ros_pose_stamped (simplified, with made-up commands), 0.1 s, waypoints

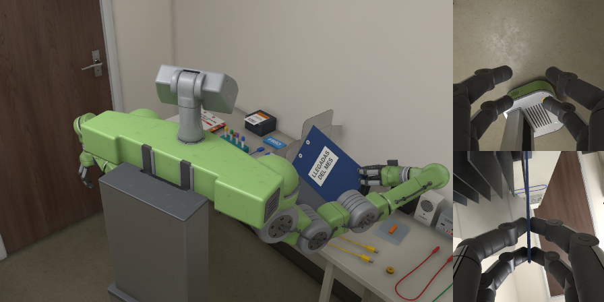R 650 -281 263, 17 88 -45, -95 26 17, 0, tips 18 -6 146, 18 6 146, -18 7 146, -18 -6 146. L 234 621 107, 0 0 -100, 90 -44 0, 33, tips 18 25 147, 18 -25 147, -18 -25 147, -18 25 147. Base. Camera -698 -557 1198, 71 44 -55, 54 -84 2
right_pose: {position: {x: 0.6502, y: -0.2811, z: 0.2629}, orientation: {x: -0.478, y: 0.703, z: 0.373, w: 0.372}}
right_gripper: {position: 0.0000}
right_thumb: {thumb_x: 0.0184, thumb_y: -0.0056, thumb_z: 0.1456}
right_index: {index_x: 0.0184, index_y: 0.0065, index_z: 0.1460}
right_middle: {middle_x: -0.0184, middle_y: 0.0066, middle_z: 0.1458}
right_ring: {ring_x: -0.0184, ring_y: -0.0058, ring_z: 0.1462}
left_pose: {position: {x: 0.2340, y: 0.6210, z: 0.1066}, orientation: {x: -0.849, y: -0.529, z: 0.001, w: 0.001}}
left_gripper: {position: 0.0334}
left_thumb: {thumb_x: 0.0184, thumb_y: 0.0248, thumb_z: 0.1469}
left_index: {index_x: 0.0184, index_y: -0.0247, index_z: 0.1465}
left_middle: {middle_x: -0.0184, middle_y: -0.0247, middle_z: 0.1465}
left_ring: {ring_x: -0.0184, ring_y: 0.0247, ring_z: 0.1465}
base: {forward: 0.0000, left: 0.0000, turn_left: 0.000}

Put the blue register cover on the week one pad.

right_pose: {position: {x: 0.6480, y: -0.2926, z: 0.2790}, orientation: {x: -0.456, y: 0.681, z: 0.401, w: 0.409}}
right_thumb: {thumb_x: 0.0183, thumb_y: 0.0191, thumb_z: 0.1296}
right_index: {index_x: 0.0184, index_y: -0.0298, index_z: 0.1200}
right_middle: {middle_x: -0.0184, middle_y: -0.0286, middle_z: 0.1207}
right_ring: {ring_x: -0.0184, ring_y: 0.0312, ring_z: 0.1201}
left_pose: {position: {x: 0.2339, y: 0.6216, z: 0.1064}, orientation: {x: -0.849, y: -0.529, z: 0.001, w: 0.000}}
left_gripper: {position: 0.0335}
left_thumb: {thumb_x: 0.0184, thumb_y: 0.0247, thumb_z: 0.1470}
left_index: {index_x: 0.0184, index_y: -0.0253, index_z: 0.1470}
left_middle: {middle_x: -0.0184, middle_y: -0.0253, middle_z: 0.1470}
left_ring: {ring_x: -0.0184, ring_y: 0.0253, ring_z: 0.1470}
base: {forward: -0.0006, left: -0.0007, turn_left: 0.000}
